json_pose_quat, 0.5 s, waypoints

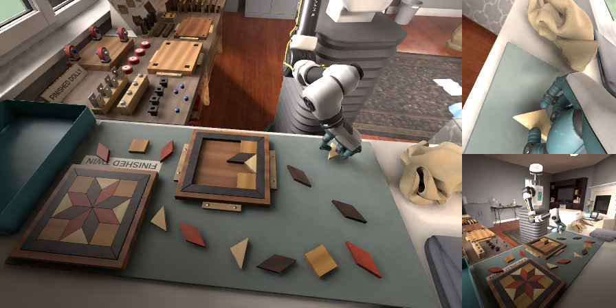R 483 -169 22, 0 0 -100, 40 92 0, 18, tips 17 24 107, 17 69 108, 6 44 65, -10 40 58, -21 40 53. Base. Camera 886 -529 538, -63 6 -77, 8 100 1
{"arm": {"position": [0.483, -0.169, 0.022], "rotation": [0.000, 0.203, 0.979, 0.000], "gripper": 0.018, "thumb": [0.017, 0.024, 0.107], "index": [0.017, 0.069, 0.108], "middle": [0.006, 0.044, 0.065], "ring": [-0.010, 0.040, 0.058], "little": [-0.021, 0.040, 0.053]}, "base": [0.000, 0.000, 0.000]}

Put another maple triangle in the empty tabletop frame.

{"arm": {"position": [0.449, -0.270, 0.053], "rotation": [-0.001, 0.147, 0.989, 0.001], "gripper": 0.003, "thumb": [0.017, 0.031, 0.104], "index": [0.018, 0.061, 0.105], "middle": [0.006, 0.044, 0.063], "ring": [-0.010, 0.042, 0.056], "little": [-0.021, 0.041, 0.052]}}
